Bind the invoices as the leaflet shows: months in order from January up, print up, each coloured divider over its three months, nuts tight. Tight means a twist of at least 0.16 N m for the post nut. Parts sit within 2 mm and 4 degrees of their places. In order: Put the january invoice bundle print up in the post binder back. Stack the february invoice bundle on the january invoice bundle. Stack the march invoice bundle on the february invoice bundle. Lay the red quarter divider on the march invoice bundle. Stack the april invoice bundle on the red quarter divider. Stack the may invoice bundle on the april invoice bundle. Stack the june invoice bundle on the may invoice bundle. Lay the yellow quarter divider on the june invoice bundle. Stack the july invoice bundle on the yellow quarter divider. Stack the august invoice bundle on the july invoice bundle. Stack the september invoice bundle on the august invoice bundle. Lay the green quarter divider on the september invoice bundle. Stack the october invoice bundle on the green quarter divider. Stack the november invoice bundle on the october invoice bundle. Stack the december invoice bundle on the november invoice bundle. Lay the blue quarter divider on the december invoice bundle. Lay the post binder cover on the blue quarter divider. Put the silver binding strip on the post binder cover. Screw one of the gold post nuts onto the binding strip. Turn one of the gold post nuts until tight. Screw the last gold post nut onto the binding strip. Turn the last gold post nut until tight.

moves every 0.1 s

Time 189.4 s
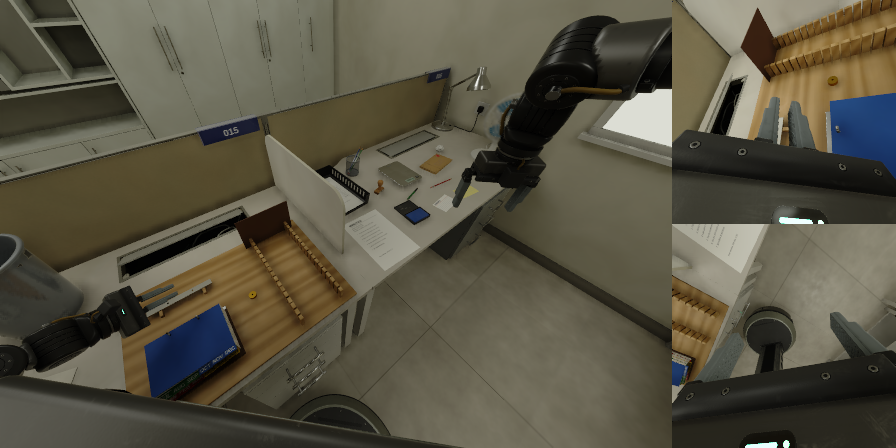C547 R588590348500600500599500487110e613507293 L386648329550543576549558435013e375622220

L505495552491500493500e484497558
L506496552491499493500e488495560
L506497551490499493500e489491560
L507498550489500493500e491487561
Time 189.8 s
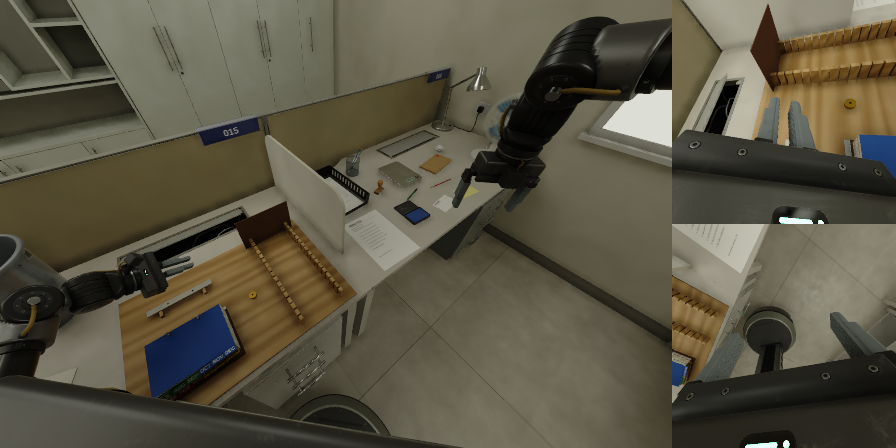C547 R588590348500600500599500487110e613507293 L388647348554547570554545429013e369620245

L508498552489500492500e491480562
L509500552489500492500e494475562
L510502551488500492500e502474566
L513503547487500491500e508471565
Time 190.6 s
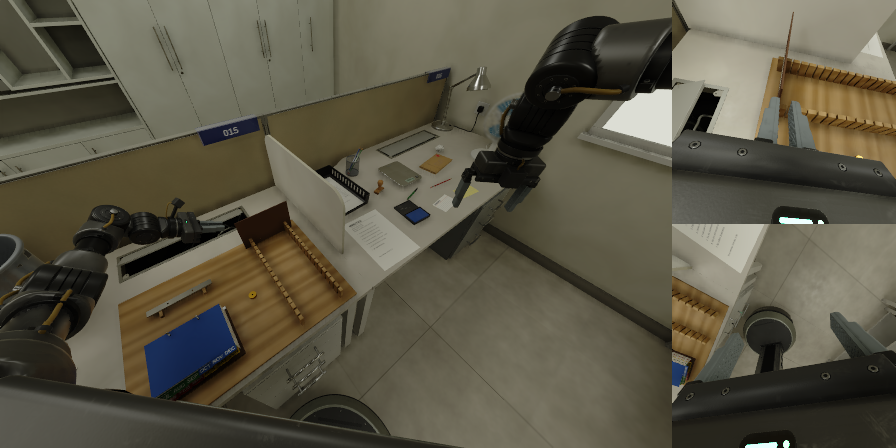C547 R588590348500600500599500487110e613507293 L398649388567552553560504420013e376597299

L520516519
L518514516
L515513512
L511509509
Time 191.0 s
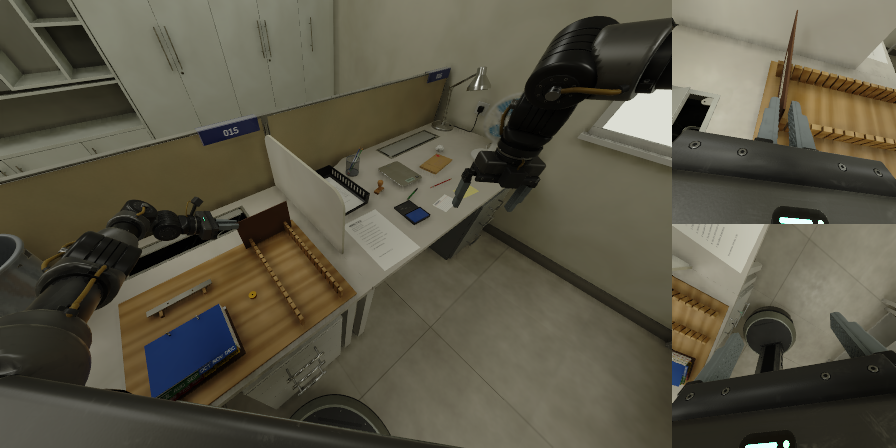C547 R588590348500600500599500487110e613507293 L407656397568552551560500420013e386592312

L506505505
hold
hold
L500500500500500500487
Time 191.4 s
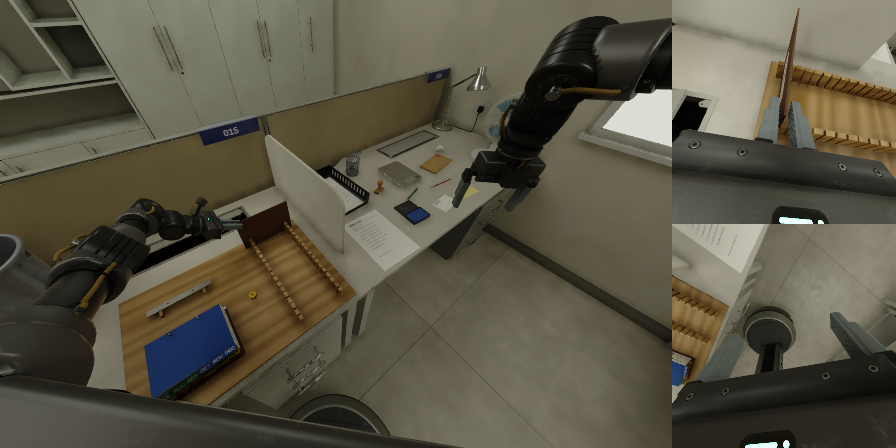C547 R588590348500600500599500487110e613507293 L409657398568553551560500420013e389592314

hold
hold
hold
hold
hold
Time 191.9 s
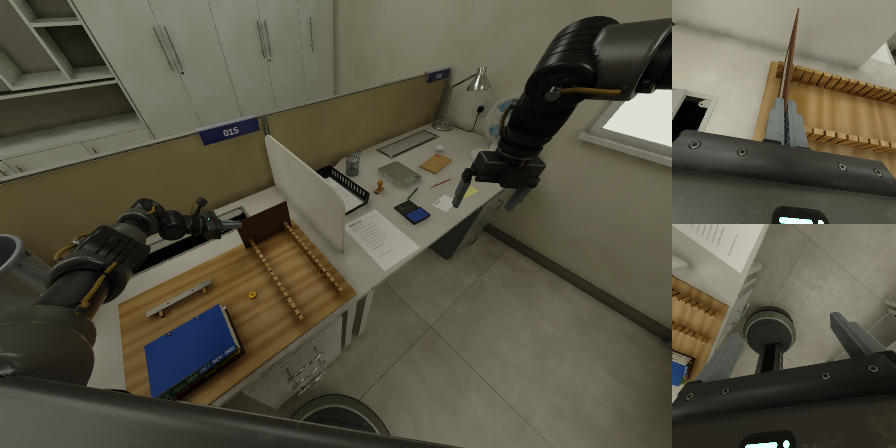C547 R588590348500600500599500487110e613507293 L409657398568553551560500420003e389592314

L499499499
L495494496e491503492
L489486491e479508481
L480476484e469510470
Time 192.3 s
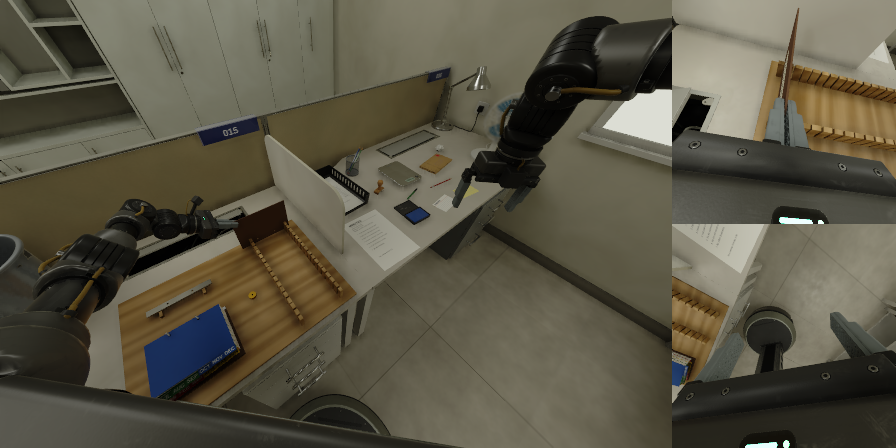C547 R588590348500600500599500487110e613507292 L406654396567553551560500420003e384593310

L473470479e466505467
L468467475e464497467
L466467473e465490468
L463471471e466485469
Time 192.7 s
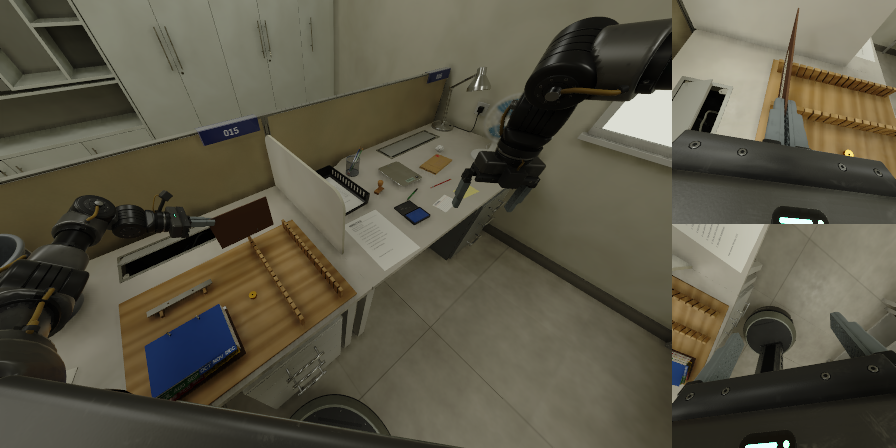C547 R588590348500600500599500487110e614507293 L391640385567553551560500420003e369593296

L461476470e468480470
L460482468e472479473
L458487467e476477476
L458492467501500501500e479479476
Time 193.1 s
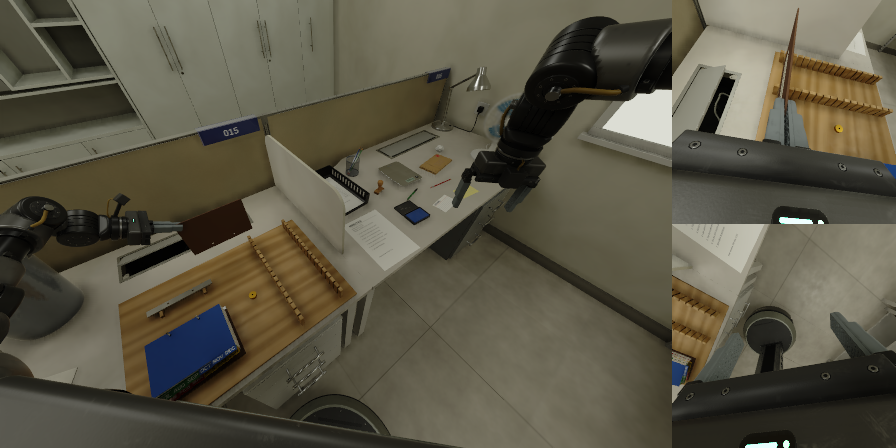C547 R588590348500600500599500487110e614507293 L373633371568553551560500420003e357584283

L460497467502500502500
L474500472504500502500
L489501477506500504500e489508468
L497500481507500505500e493515466
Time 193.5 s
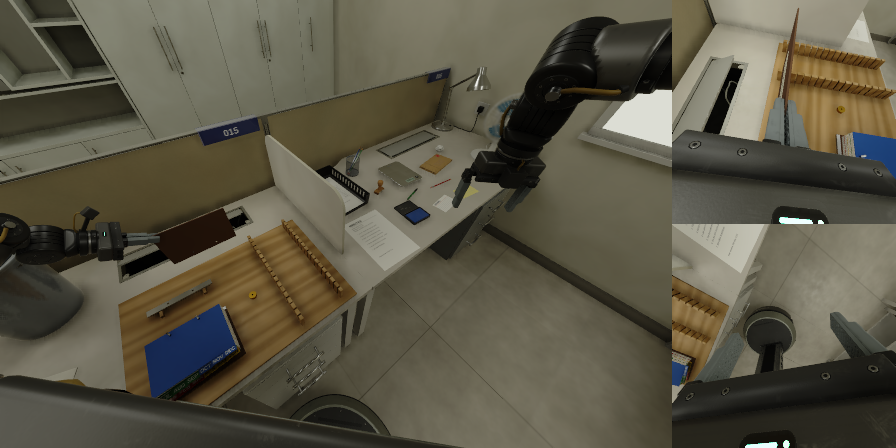C547 R588590348500600500599500487110e614507293 L364633360565553555560509421003e351582271

L498499482507500505500e496515467
L500500480508501506500e499518466
L501500475510501507500e502523459
L501500470511500507500e504524453
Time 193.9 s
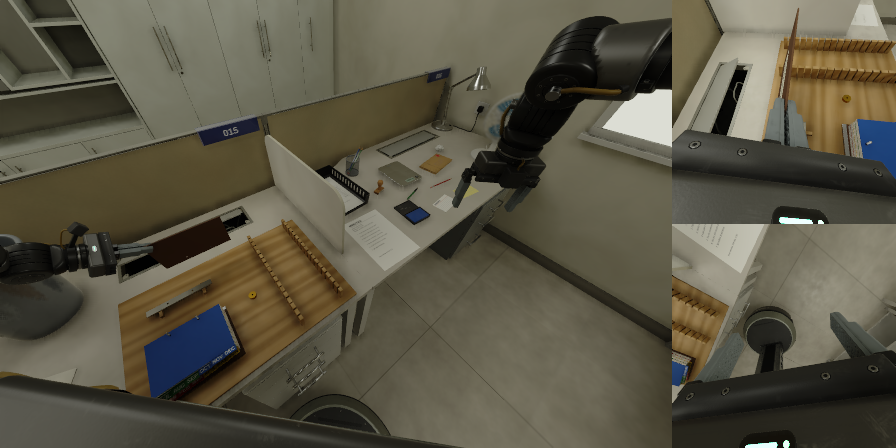C547 R588590348500600500599500487110e613507292 L364633350560552561558525422003e350590255

L503500464512500508500
L506501457515500510500
L509504451516500511500
L511507449516500510500
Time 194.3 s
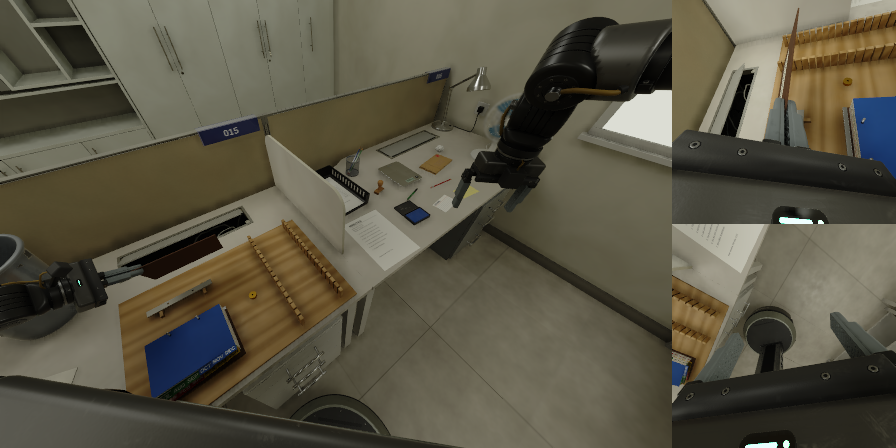C547 R588590348500600500599500487110e614507293 L366635331552547572552550431003e356602229

L513510450516500510500
L514512451515501511500
L515513452515501511500e542521448
L516515451515500510500e547520452
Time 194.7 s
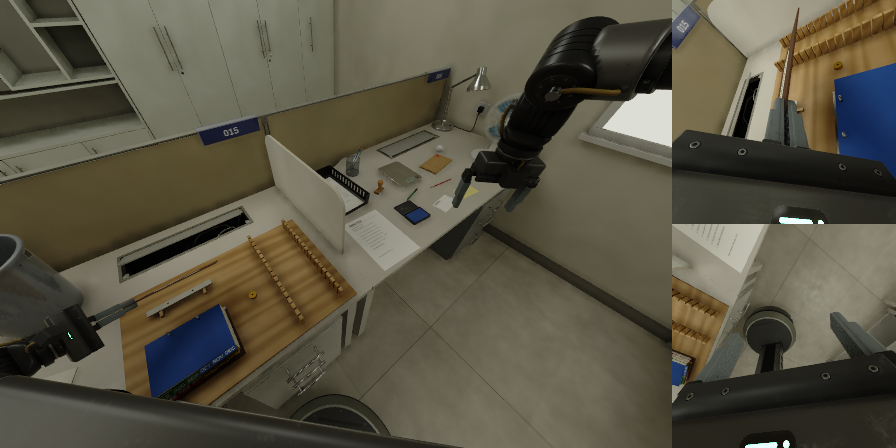C547 R588590348500600500599500487110e614507293 L372640310545537581542572444003e372611203

L517516452515500510500e548513455
L517517453515501511500
L517520454516501511500
L517522456516500511500
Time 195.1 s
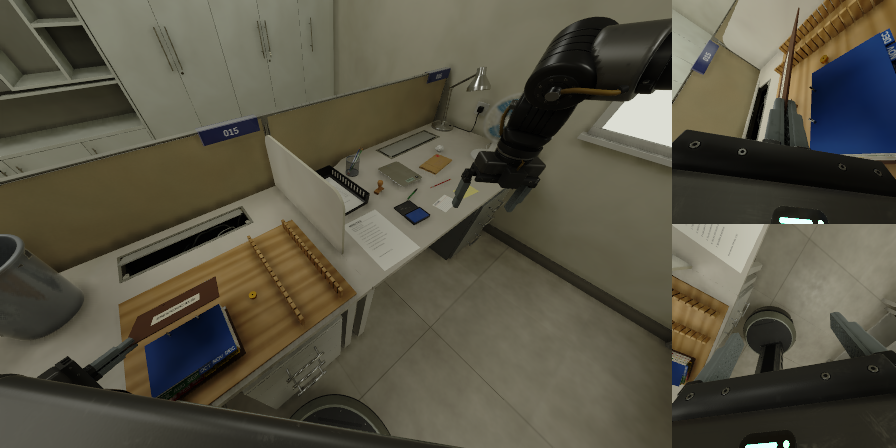C547 R588590348500600500599500487110e613507293 L379648289540524588528589463003e391614185

L515523461515500512500
L514524465515500512500
L513524469515500511500
L511522475514500510500
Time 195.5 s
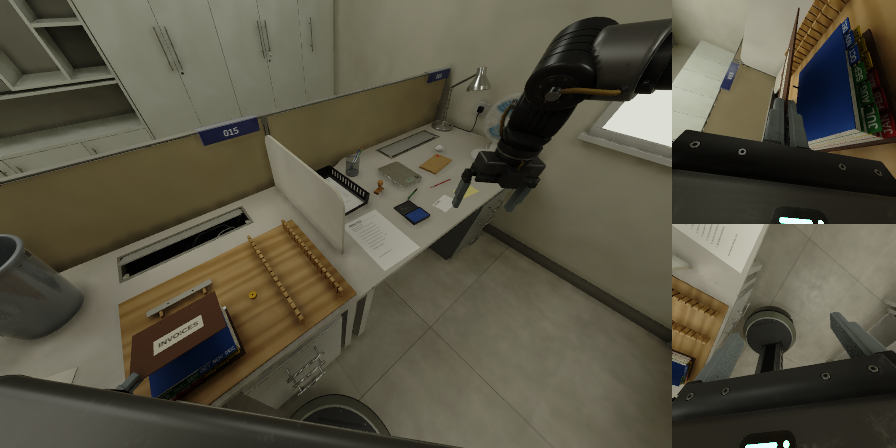C547 R588590348500600500599500487110e613507293 L385658275537510592512598484003e402614177

L507518484510500508500
L503513493
L501506499
L501502501
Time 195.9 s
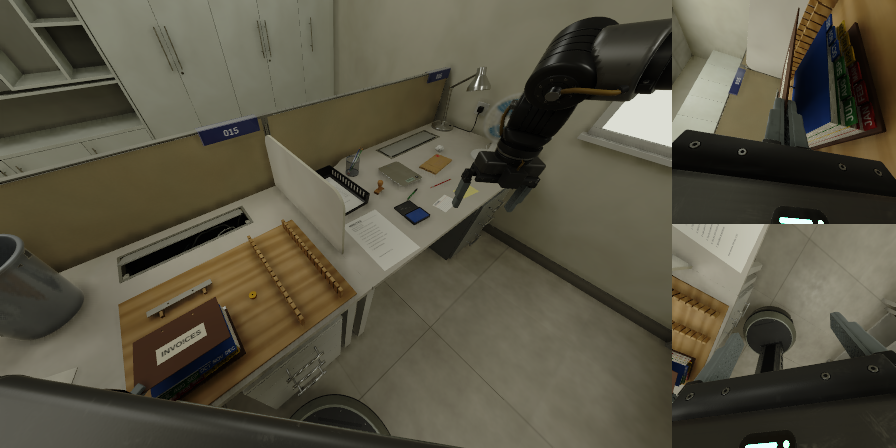C547 R588590348500600500599500487110e614507293 L386663272536507593507599490003e402614177

hold
hold
L500500500
L501503500
L501507500501500499500
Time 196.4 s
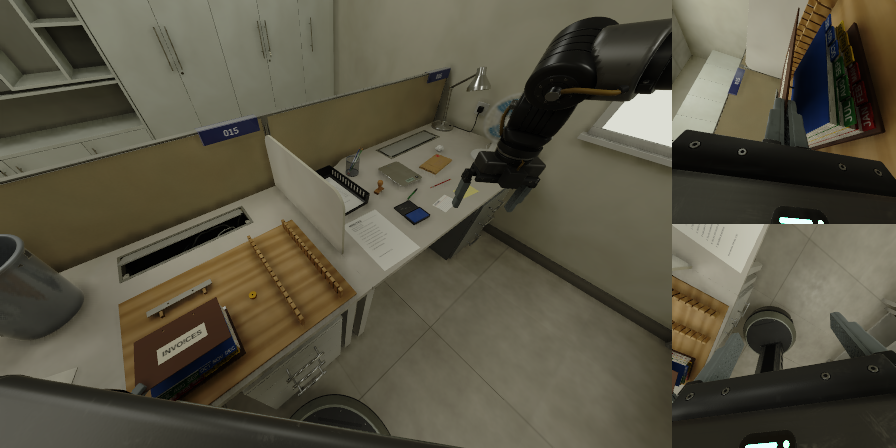C547 R588590348500600500599500487110e613507293 L387664272536507593507599490003e402614178

L501509500
L500509500501500500500
L500508500
L500507500
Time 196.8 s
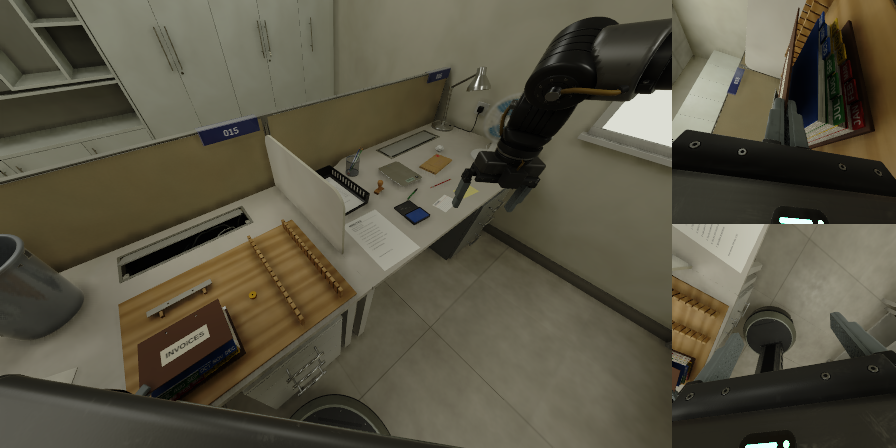C547 R588590348500600500599500487110e613507293 L387668272536506593508599491003e400615180

L500505500
hold
L500500499
hold
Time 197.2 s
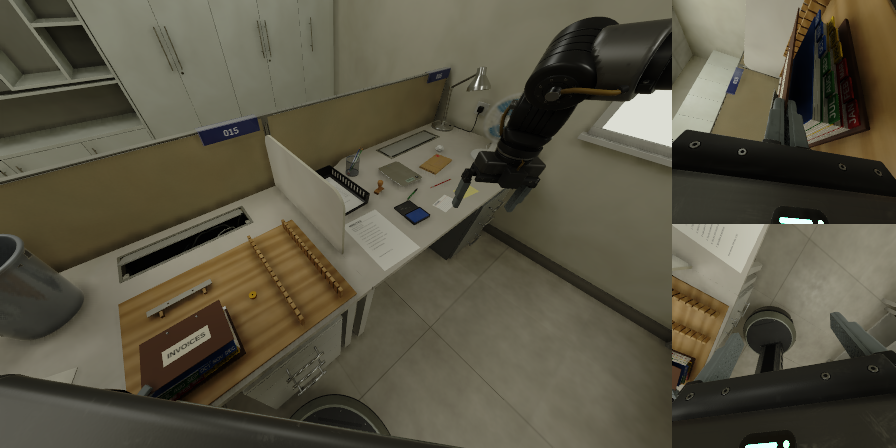C547 R588590348500600500599500487110e613507293 L387669272536506593507599491003e400616181

hold
hold
L500502500500500499500
L500504500499500499500
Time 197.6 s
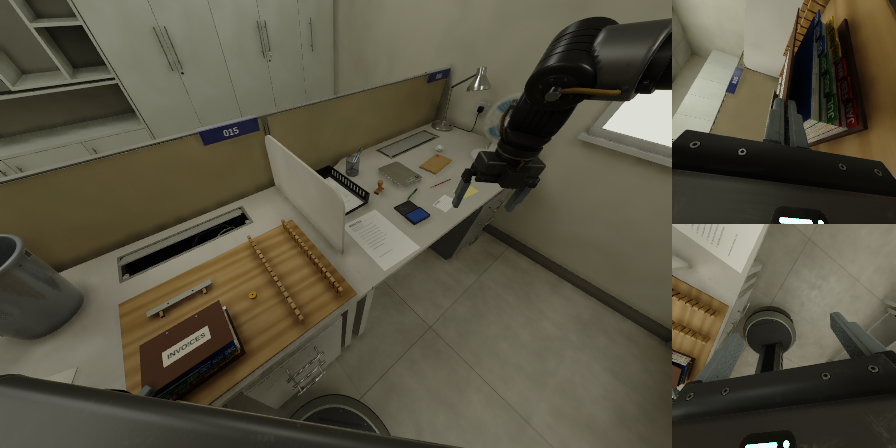C547 R588590348500600500599500487110e613507293 L387670272536506593508599490003e399616181

hold
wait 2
L501500501
hold
hold
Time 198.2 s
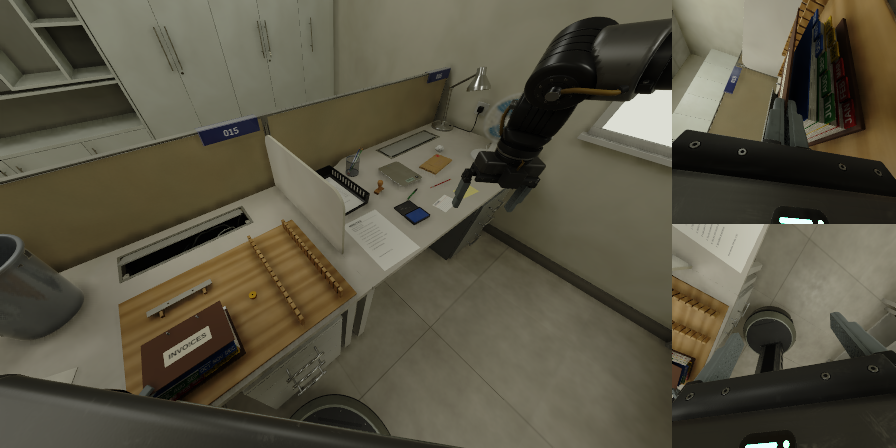C547 R588590348500600500599500487110e613507293 L387670272536507593508599490003e399616181

L499499501
L499499500
hold
L499500499
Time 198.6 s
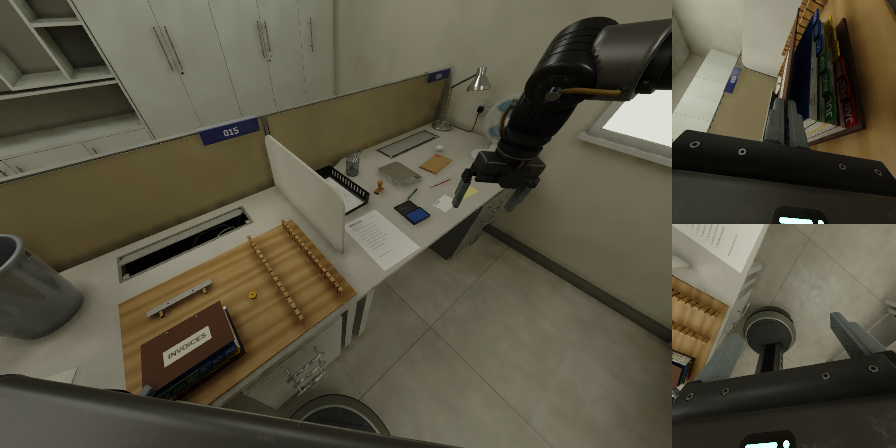C547 R588590348500600500599500487110e613507293 L387670272536507593508599490003e399616181

L500500499
hold
L501499498
L502499499
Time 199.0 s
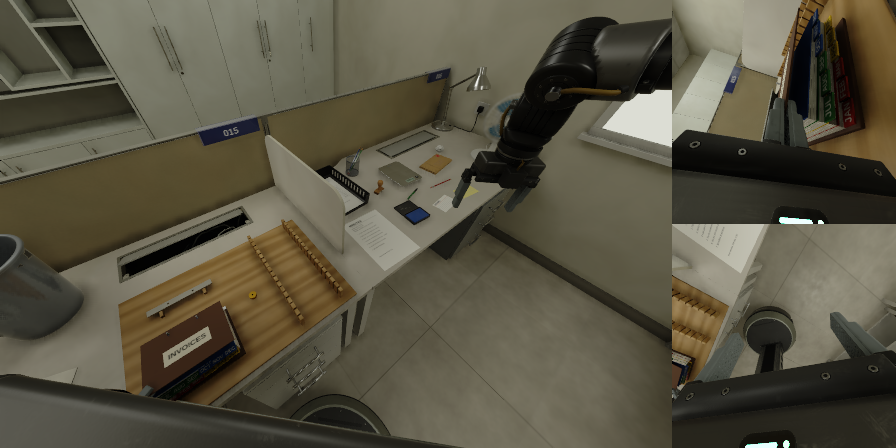C547 R588590348500600500599500487110e613507293 L387670272536507593508599489003e399616181

hold
L501500500
L501500501
L500499501
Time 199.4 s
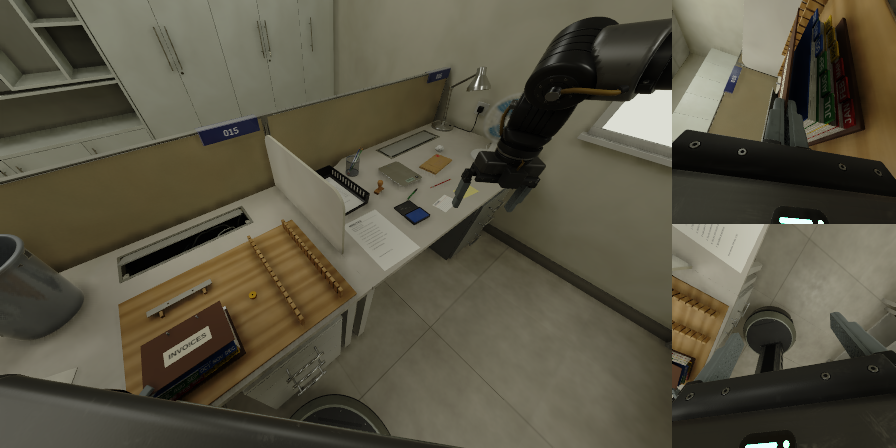C547 R588590348500600500599500487110e613507293 L387670272536507593508599490003e400616181

L499499501
hold
L500500499
hold
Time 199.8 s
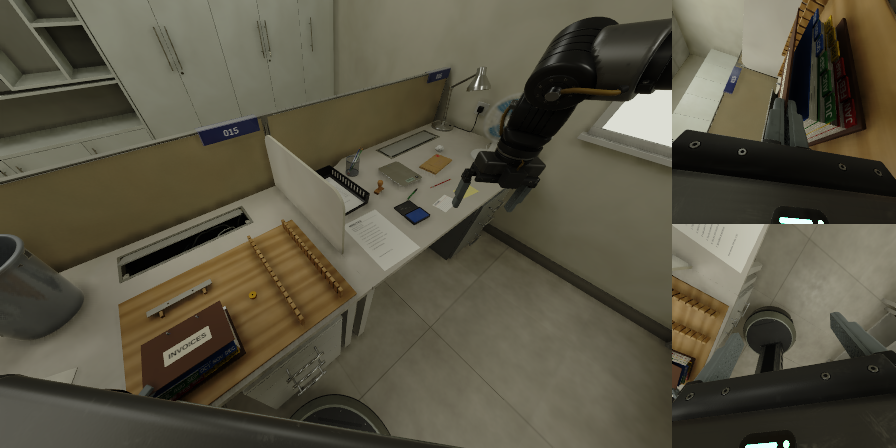C547 R588590348500600500599500487110e613507293 L387670272536507593508599490003e399616181

hold
hold
L500500500500500500513
hold
hold
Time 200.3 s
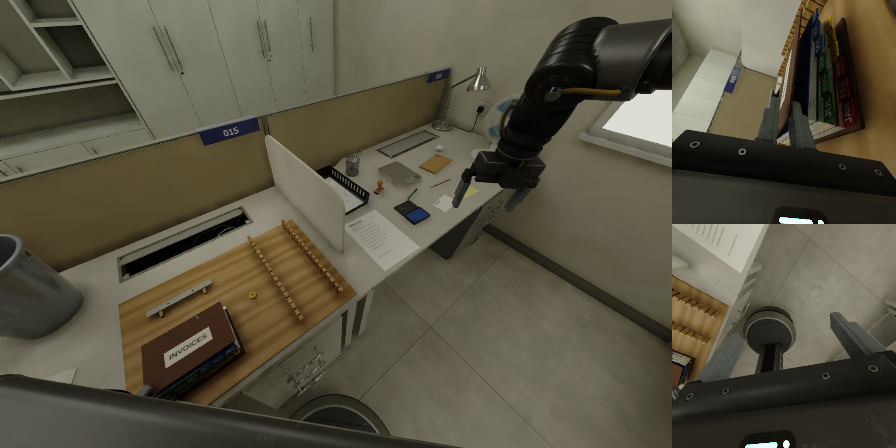C547 R588590348500600500599500487110e613507293 L387670272536507593508599489016e399616181

hold
L498499494
L494499484
L491497478498499499500e498491492
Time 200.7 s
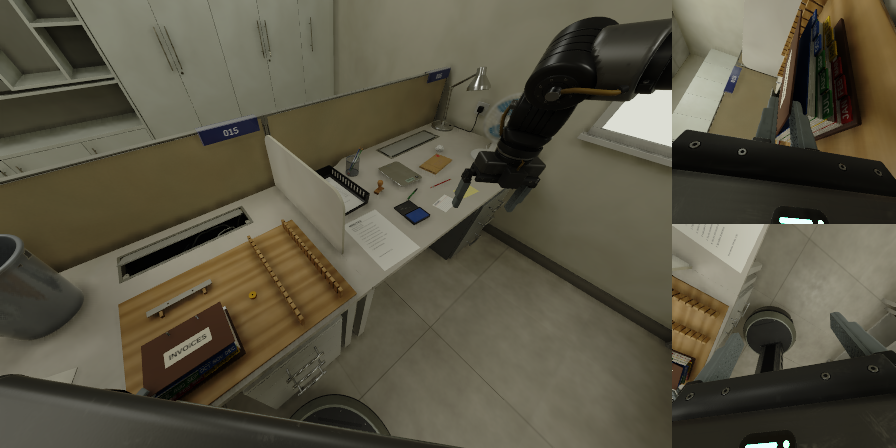C547 R588590348500600500599500487110e613507293 L386670270536507593508599489016e398614180

L490492479494498499500e507489485
L492486487490496499500
L494482497486494499500
L495481507484492499528
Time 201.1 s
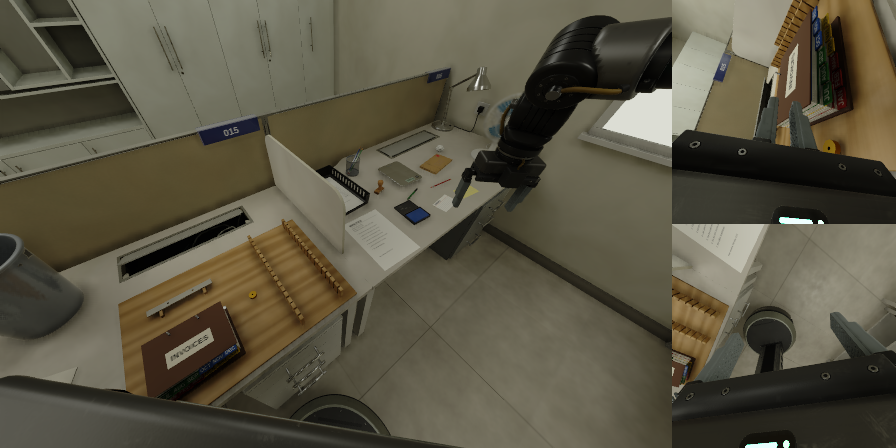C547 R588590348500600500599500487110e614507293 L382665263531520593511596476016e405610173

L494481513483492499500
L492483518483492499500
L490486523484491499500
L490488526484491498500
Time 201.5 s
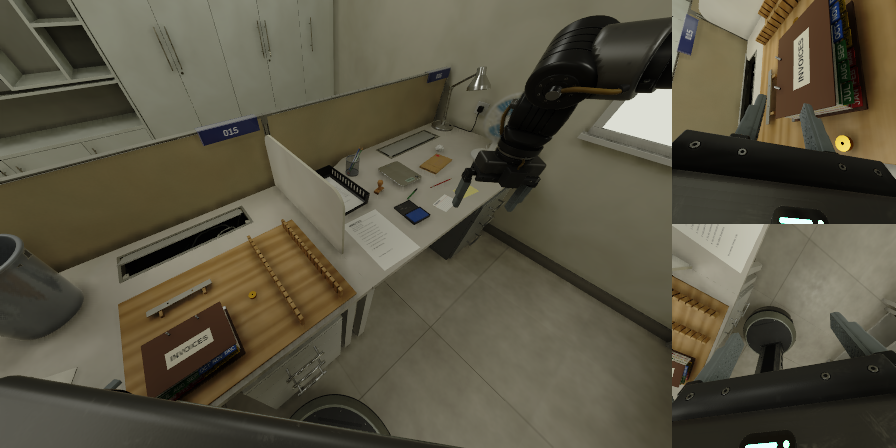C547 R588590348500600500599500487110e613507293 L379657271520543588516587454044e409608169

L491490529483492498500
L491492532483492499500
L490495534483492499500
L490497537483492498500e448501536
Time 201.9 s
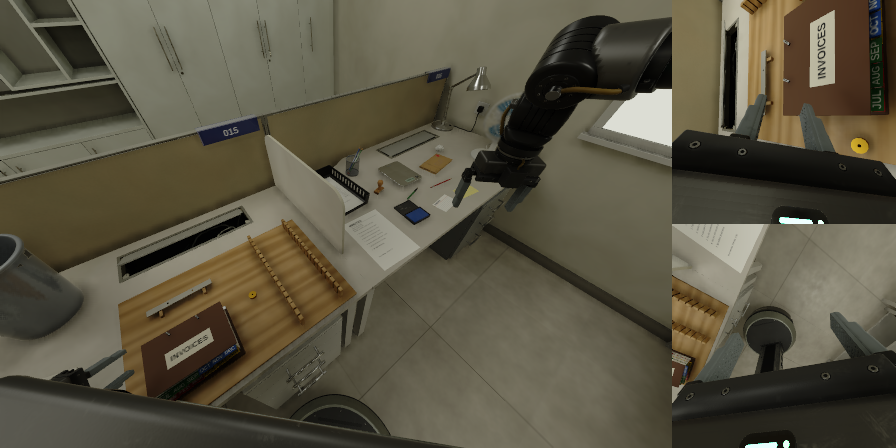C547 R588590348500600500599500487110e613507293 L375654284511563577525573436044e395609177

L489499538482492498500e441497546
L490501539482492499500e437491555
L490504539483492499500
L491506539483492499500
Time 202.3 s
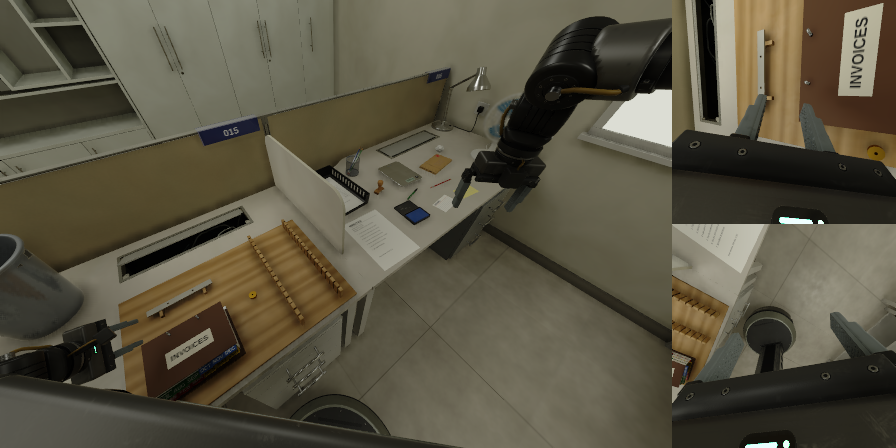C547 R588590348500600500599500487110e614507293 L371655301505581559535554423044e370606200

L491508539482492499500
L492510539482492499500e453464583
L493513537483492498500e465462582
L493513532484492498500e479469575
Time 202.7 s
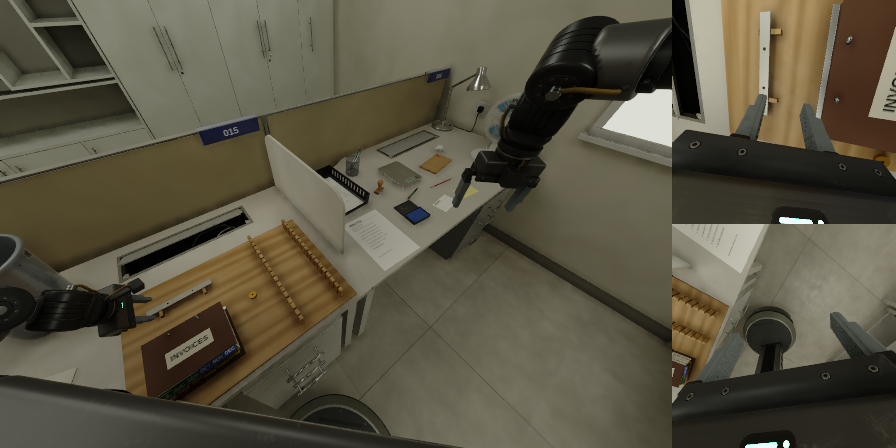C547 R588590348500600500599500487110e614507293 L368660318501593537545532417044e351592234

L494512525486494499500e491478562
L495511519488495500500e499488550
L495513517489495500500e507503544
L496516518489494499500
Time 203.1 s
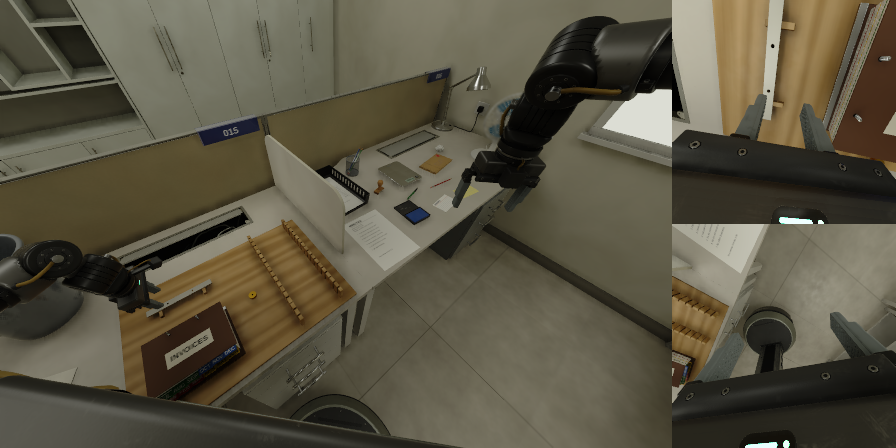C547 R588590348500600500599500487110e613507293 L365664327499598520552518417044e350588258

L499518520488494498500e519517546
L500521521489495499500e520510547
L499523520491497500500e519506542
L500524517494498500500e517505533
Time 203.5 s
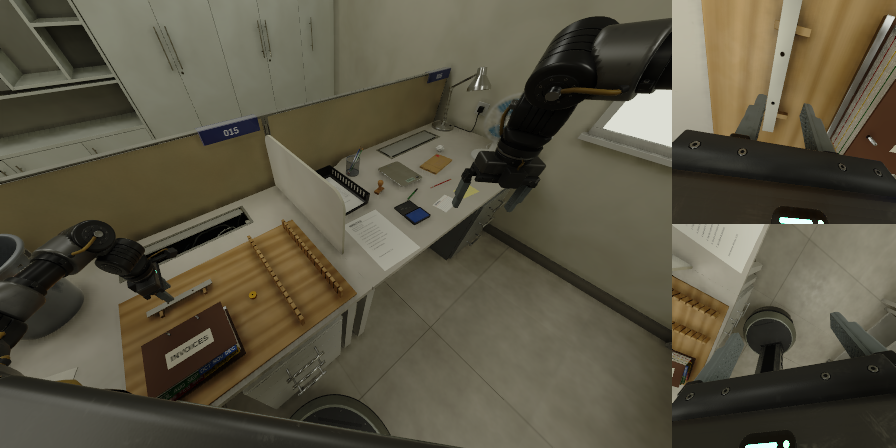C547 R588590348500600500599500487110e614507292 L364675336500600502559501420044e358593277

L500521512e512504520
L500514507e506502510
L500506503
hold
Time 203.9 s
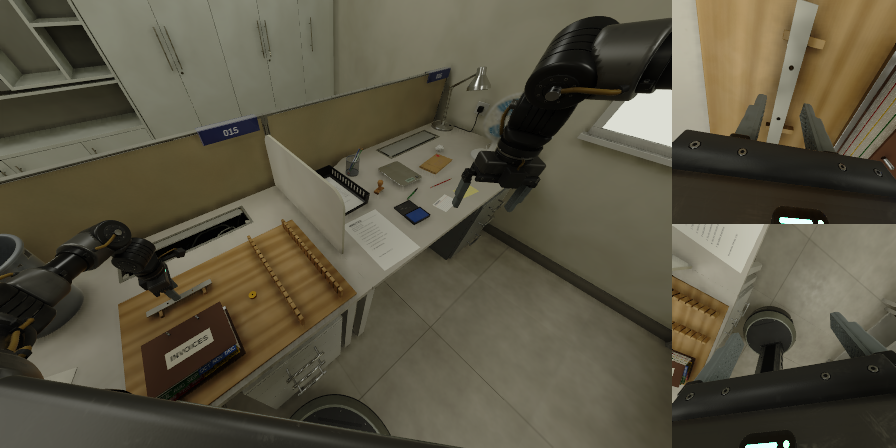C547 R588590348500600500599500487110e614507293 L363681340500600500560500420044e362594283

hold
L500502500
L500509499
L500516499e503502504
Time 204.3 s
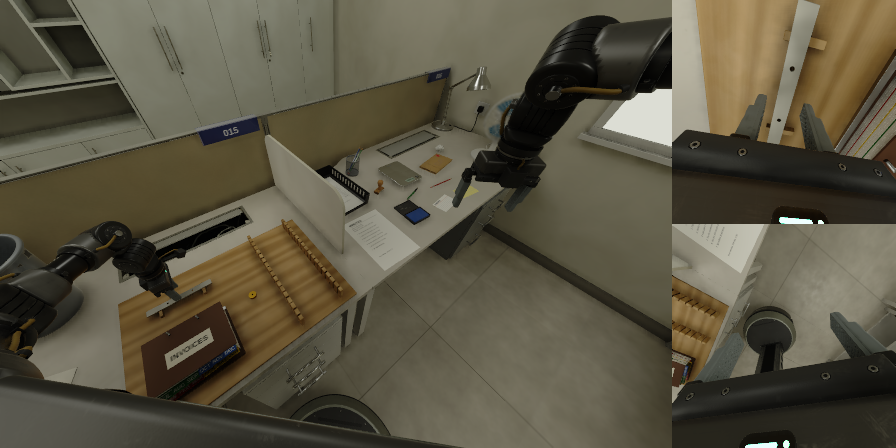C547 R588590348500600500599500487110e613507293 L363682339500600500560500420044e362595283

L500518500e504502504
L500515500
L501509499
L500503500
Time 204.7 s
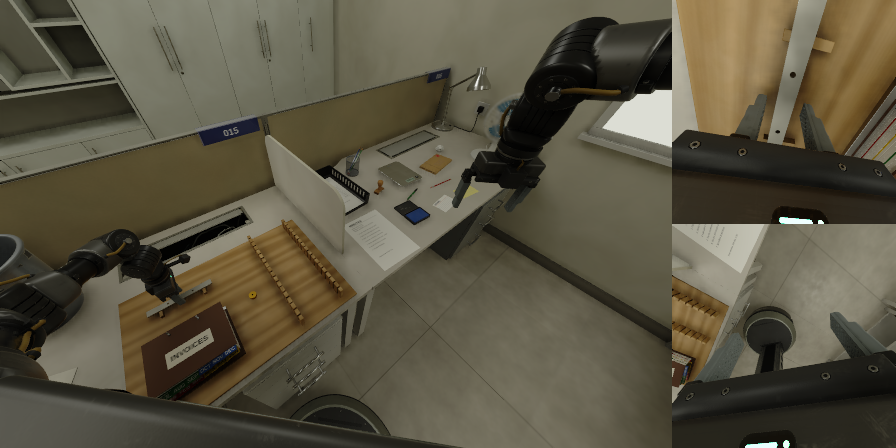C547 R588590348500600500599500487110e614507293 L363689339500600500560500420044e363596284

hold
L500500500500500500460
L500500500500500500460
L500500500500500500460
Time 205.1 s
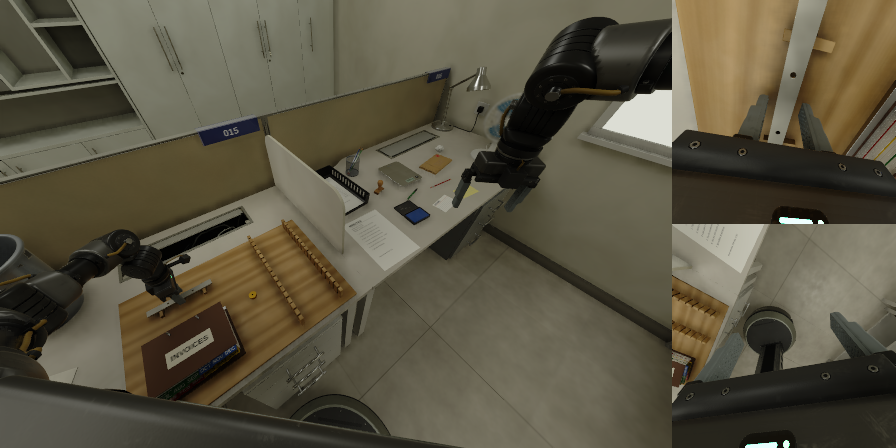C547 R588590348500600500599500487110e614507293 L363689340500600500560500420033e364596284

L500499500500500500467
hold
hold
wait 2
L500498499
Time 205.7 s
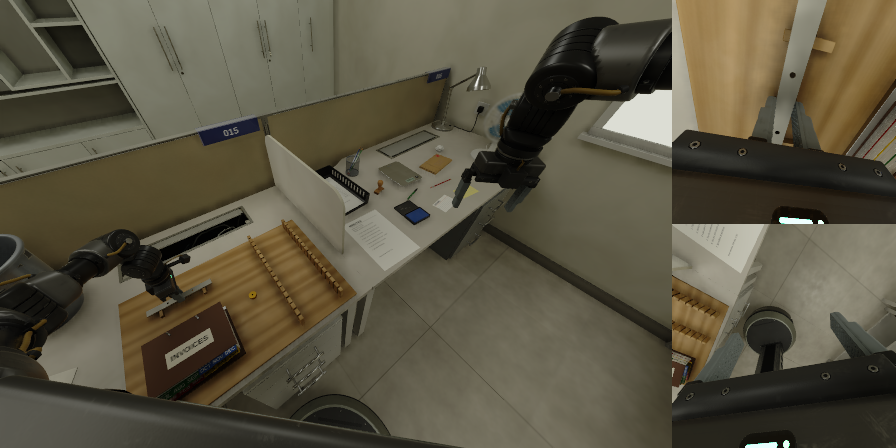C547 R588590348500600500599500487110e613507293 L363689340500600500560500420021e364596284

L501488499
L501476498
L503464496e485476495
L506458492500500500500e480465493
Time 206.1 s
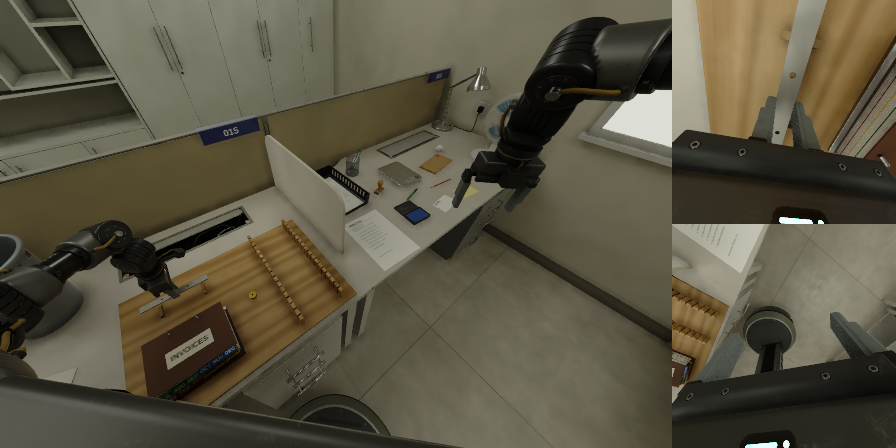C547 R588590348500600500599500487110e614507293 L364677338500600500560501420021e360591282

L513458483e479463489
L521464473e480464484
L528477465e484473482
L531492460e488484481
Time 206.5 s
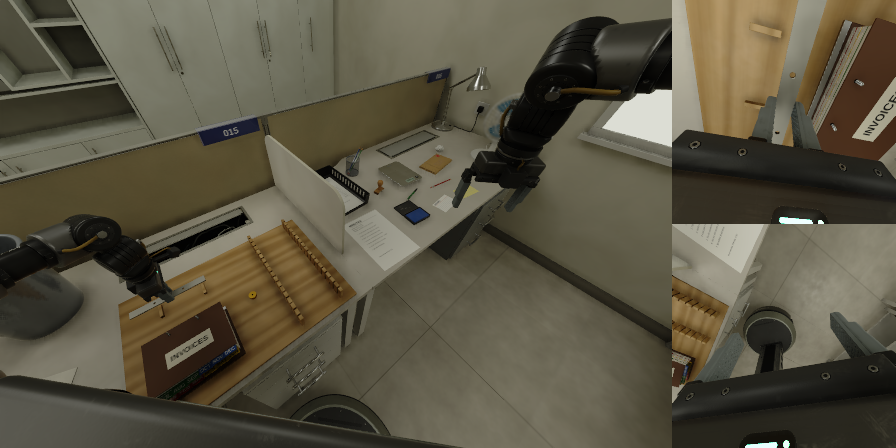C547 R588590348500600500599500487110e613507293 L374665327499600501560501420021e351576276

L530500461
L527502466
L524504471
L520505475
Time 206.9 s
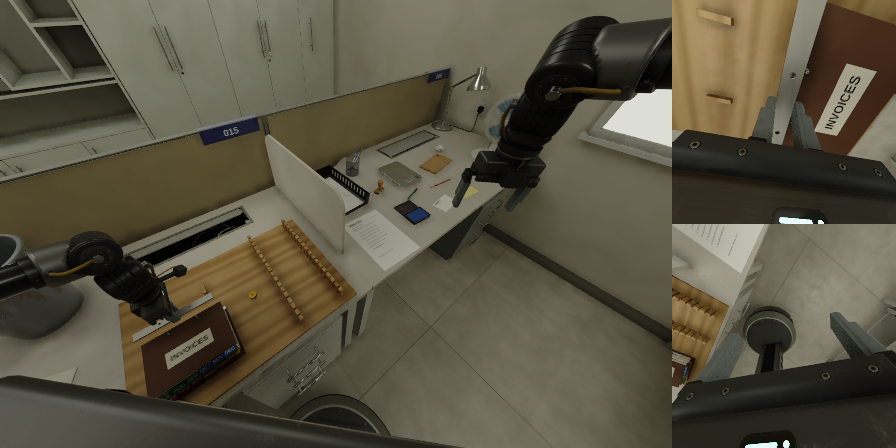C547 R588590348500600500599500487110e613507293 L385666312500600500560500420021e349573270

L512506485
L504506495
hold
L500502500
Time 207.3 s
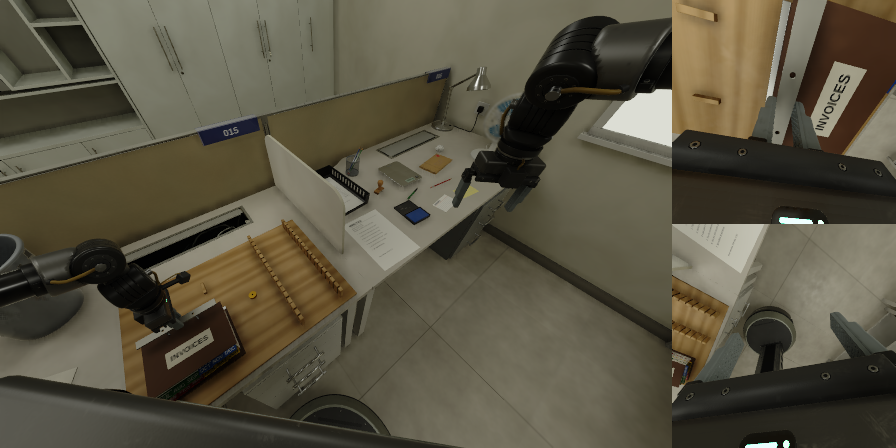C547 R588590348500600500599500487110e613507293 L386668310500600500560500420021e348574270

hold
hold
L500503500
L500507501
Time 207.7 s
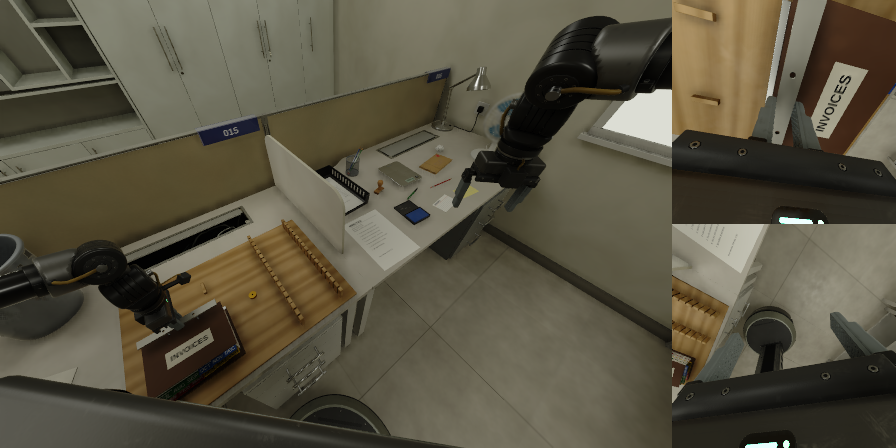C547 R588590348500600500599500487110e613507293 L386669310500600500560500420021e348575270

L501510501
L500509500
L500505499
hold
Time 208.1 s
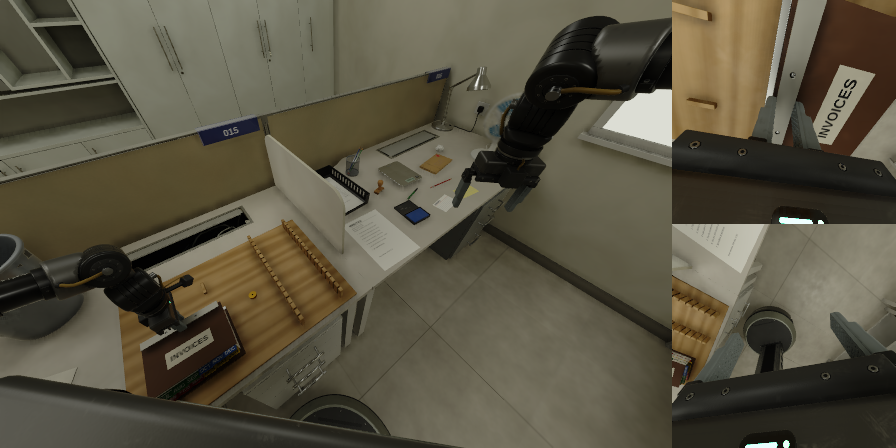C547 R588590348500600500599500487110e613507293 L387672310500600500560500420021e349577270

hold
L500500500
hold
L500503500
L500506500
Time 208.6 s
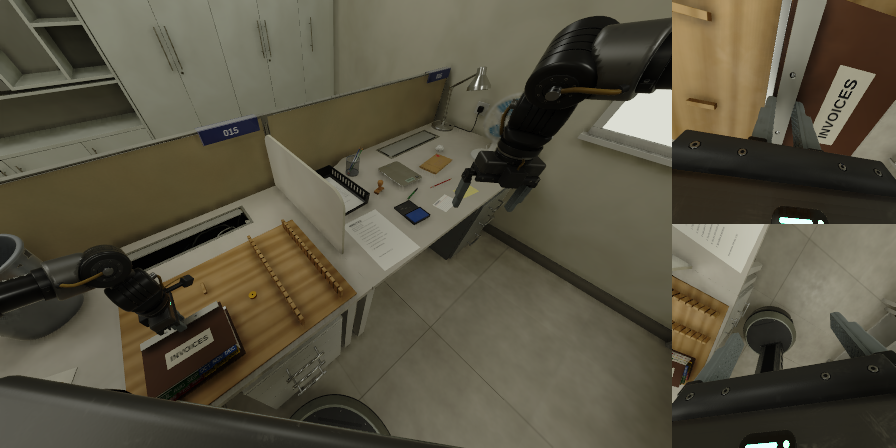C547 R588590348500600500599500487110e613507293 L386673310500600500560500420021e349577270

L501507500
L501506500
hold
L499501500
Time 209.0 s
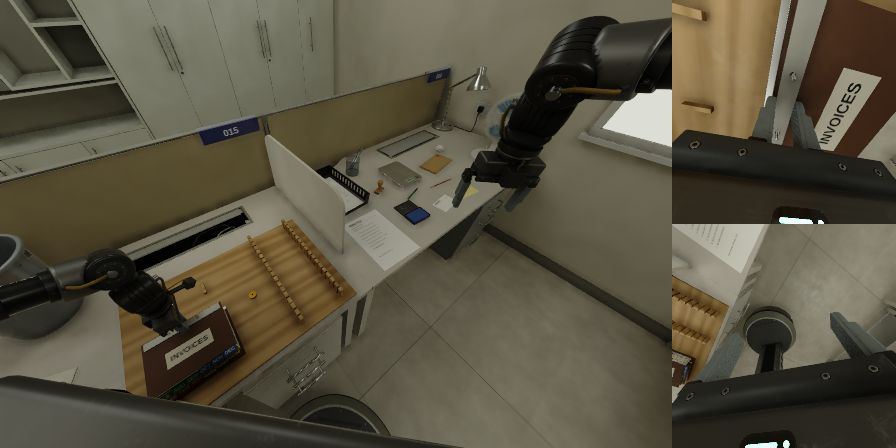C547 R588590348500600500599500487110e613507293 L387675310500600500560500420021e350578270

hold
hold
L500500500500500500523
hold
hold
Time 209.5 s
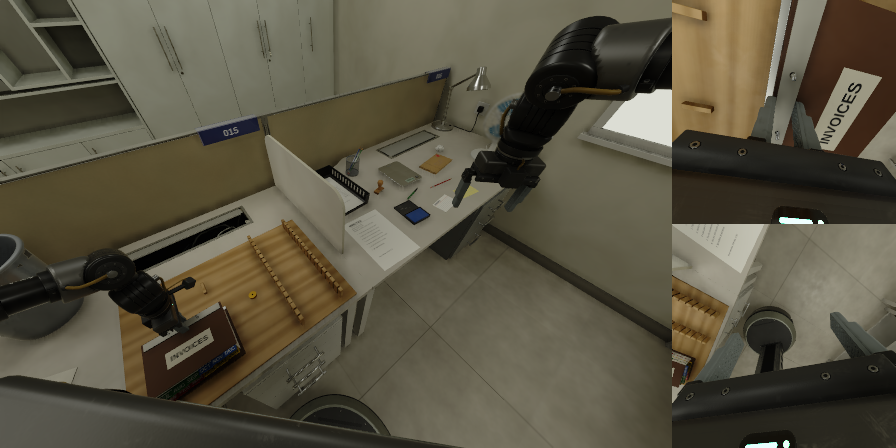C547 R588590348500600500599500487110e613507293 L387675310500600500560500420029e350578270

hold
hold
hold
L500494498
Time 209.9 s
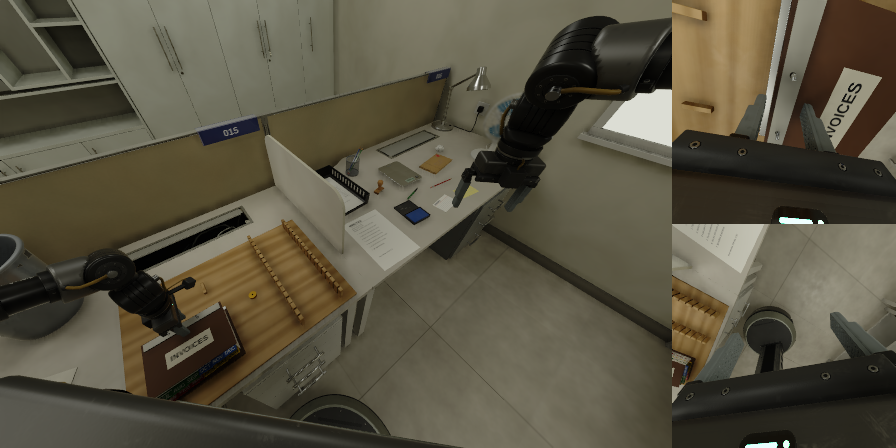C547 R588590348500600500599500487110e613507293 L387675310500600500560500420044e350578270

L499484495
L496477488500496500503
L492476477500490500503
L489481467500485500500
